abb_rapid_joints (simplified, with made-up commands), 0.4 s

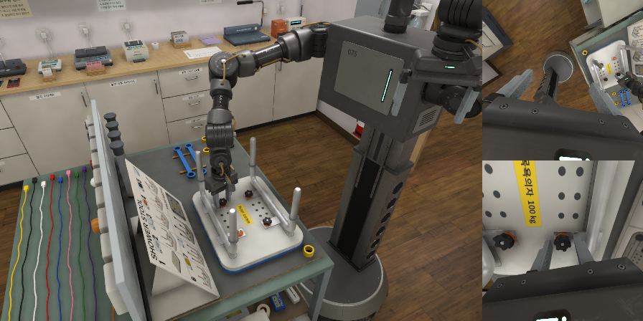R joints 83 15 -121 77 -57 0 -122, 554 -172 62, 0 0 -100, 100 10 0, 41. L joints 160 45 -107 135 -79 58 -141, 302 280 557, 0 0 -100, 64 -76 0, 110. Torso joints 850. Base. Camera 937 553 876, -43 -67 -61, -84 54 -1
T_ROB_R: MoveAbsJ [83.1,14.7,-121.2,76.5,-56.6,0.5,-121.6], v10, fine, tool0;
T_ROB_R: g_MoveTo 41.0;
T_ROB_L: MoveAbsJ [160.1,44.7,-107.3,135.5,-78.8,58.0,-141.0], v10, fine, tool0;
T_ROB_L: g_MoveTo 110.0;
Set_torso [850.4];
Set_base [0.0,0.0,0.0];

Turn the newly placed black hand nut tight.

T_ROB_R: MoveAbsJ [83.6,14.1,-122.5,76.3,-55.7,1.5,-128.8], v20, fine, tool0;
T_ROB_R: g_MoveTo 22.0;
T_ROB_L: MoveAbsJ [160.0,44.7,-107.3,135.4,-78.8,58.0,-141.0], v10, fine, tool0;
Set_base [-0.1,0.0,0.0];
